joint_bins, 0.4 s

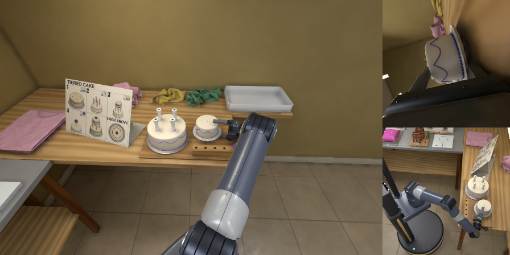R joints 70 78 49 -100 -95 -40, 457 -453 68, 87 49 -9, -6 -7 -100, 84. Torso joints 519. Base. Camera 5 97 693, 57 -48 -66, -64 -77 0

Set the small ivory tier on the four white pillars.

128 129 127 128 127 129 140 128 128 128 128
